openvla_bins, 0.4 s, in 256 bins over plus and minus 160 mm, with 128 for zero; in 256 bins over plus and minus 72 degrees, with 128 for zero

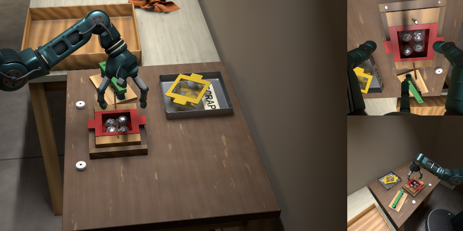R -147 -54 1493, -2 77 64, -89 -30 33, 113, tips 0 -66 152, 56 32 153, -56 32 153. Base. Camera 1061, 2 -77 -64

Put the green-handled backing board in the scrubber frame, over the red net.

101 132 120 129 93 98 255 128 118 128 137 133 129 119 133 128 128 128 128
